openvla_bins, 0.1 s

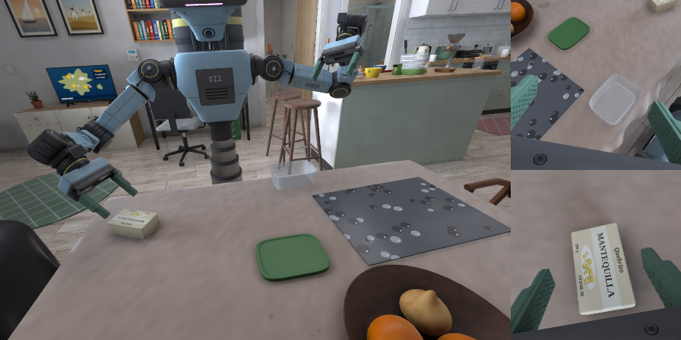R -356 83 603, 73 67 14, -25 46 -85, 87. L 233 -295 712, -44 87 -23, -67 -14 73, 110. Camera 421, -5 -89 -46

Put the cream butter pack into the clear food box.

132 137 131 128 128 128 197 128 128 128 128 128 128 255
